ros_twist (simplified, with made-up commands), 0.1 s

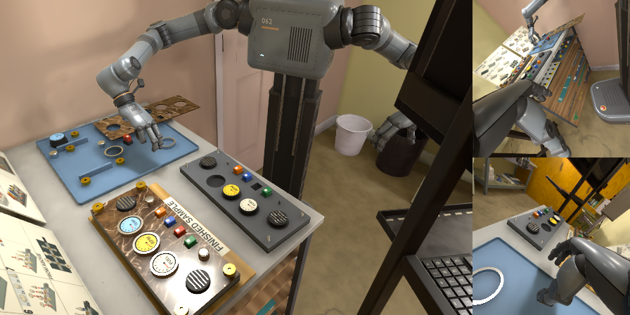R 497 -310 966, -3 6 -100, 32 95 5, 63, tips 17 7 123, 27 86 125, 6 86 124, -13 40 67. L 201 400 1002, 0 0 -100, -50 87 0, 96, tips 17 13 122, 29 -106 123, 6 -107 125, -18 -107 121. Base. Camera 1136 294 1533, -73 -33 -60, -43 90 1

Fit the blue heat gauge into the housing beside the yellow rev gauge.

right_twist: {linear: {x: 0.049, y: -0.271, z: 0.002}, angular: {x: -0.06, y: 0.01, z: -1.06}}
right_gripper: {position: 0.063}
right_thumb: {thumb_x: 0.000, thumb_y: 0.000, thumb_z: 0.000}
right_index: {index_x: 0.000, index_y: 0.000, index_z: 0.000}
right_middle: {middle_x: 0.000, middle_y: 0.000, middle_z: 0.000}
right_ring: {ring_x: 0.000, ring_y: 0.000, ring_z: 0.000}
left_twist: {linear: {x: 0.000, y: 0.000, z: 0.000}, angular: {x: 0.00, y: 0.00, z: 0.00}}
left_gripper: {position: 0.096}
left_thumb: {thumb_x: 0.000, thumb_y: 0.000, thumb_z: 0.000}
left_index: {index_x: 0.000, index_y: 0.000, index_z: 0.000}
left_middle: {middle_x: 0.000, middle_y: 0.000, middle_z: 0.000}
left_ring: {ring_x: 0.000, ring_y: 0.000, ring_z: 0.000}
cmd_vel: {linear: {x: 0.000, y: 0.000}, angular: {z: 0.00}}
